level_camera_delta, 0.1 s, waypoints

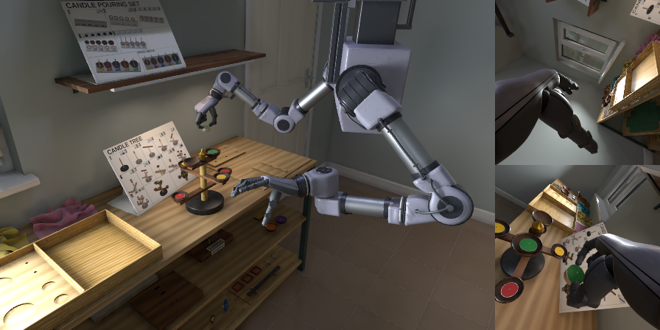R -179 556 1502, -2 100 -1, -81 -2 -58, 19, tips 15 22 108, 23 68 110, 5 45 65, -12 42 57, -28 39 52. L 14 542 836, -66 61 -44, 74 62 -25, 96, tips 15 12 123, 26 -105 124, 5 -106 125, -16 -106 122, -40 -102 103. Base. Camera 851, 1 44 90, 100 -1 0

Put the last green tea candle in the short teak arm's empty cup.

R482480434499463500485t501502499i500495498m500499501r500499501l500499501 L500499500500500500500t500500500i500500500m500500500 B500500500
